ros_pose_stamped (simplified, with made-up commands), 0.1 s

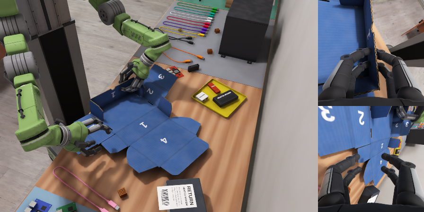R 602 -212 115, 3 74 -68, -3 68 73, 50, tips 19 -33 147, 18 33 146, -18 34 147, -18 -33 147. L 419 51 59, -26 -60 -76, -96 11 24, 0, tips 19 8 146, 18 -4 144, -18 -6 145, -18 7 146. Base. Camera 1150 -503 891, -47 51 -72, 71 70 3
right_pose: {position: {x: 0.6018, y: -0.2117, z: 0.1145}, orientation: {x: -0.007, y: 0.916, z: 0.401, w: 0.018}}
right_gripper: {position: 0.0497}
right_thumb: {thumb_x: 0.0186, thumb_y: -0.0331, thumb_z: 0.1468}
right_index: {index_x: 0.0184, index_y: 0.0325, index_z: 0.1463}
right_middle: {middle_x: -0.0184, middle_y: 0.0338, middle_z: 0.1471}
right_ring: {ring_x: -0.0184, ring_y: -0.0333, ring_z: 0.1468}
left_pose: {position: {x: 0.4190, y: 0.0506, z: 0.0592}, orientation: {x: 0.652, y: -0.675, z: 0.133, w: 0.320}}
left_gripper: {position: 0.0000}
left_thumb: {thumb_x: 0.0186, thumb_y: 0.0078, thumb_z: 0.1459}
left_index: {index_x: 0.0184, index_y: -0.0044, index_z: 0.1444}
left_middle: {middle_x: -0.0184, middle_y: -0.0056, middle_z: 0.1449}
left_ring: {ring_x: -0.0184, ring_y: 0.0068, ring_z: 0.1455}
base: {forward: 0.0000, left: 0.0000, turn_left: 0.000}

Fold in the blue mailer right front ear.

right_pose: {position: {x: 0.6140, y: -0.2146, z: 0.0810}, orientation: {x: -0.004, y: 0.907, z: 0.421, w: 0.019}}
right_gripper: {position: 0.0504}
right_thumb: {thumb_x: 0.0181, thumb_y: -0.0336, thumb_z: 0.1465}
right_index: {index_x: 0.0184, index_y: 0.0327, index_z: 0.1461}
right_ring: {ring_x: -0.0184, ring_y: -0.0331, ring_z: 0.1468}
left_pose: {position: {x: 0.4199, y: 0.0494, z: 0.0583}, orientation: {x: 0.650, y: -0.674, z: 0.134, w: 0.325}}
left_thumb: {thumb_x: 0.0185, thumb_y: -0.0220, thumb_z: 0.1269}
left_index: {index_x: 0.0184, index_y: 0.0313, index_z: 0.1167}
left_middle: {middle_x: -0.0184, middle_y: 0.0320, middle_z: 0.1170}
left_ring: {ring_x: -0.0184, ring_y: -0.0323, ring_z: 0.1161}
base: {forward: 0.0001, left: -0.0002, turn_left: 0.000}
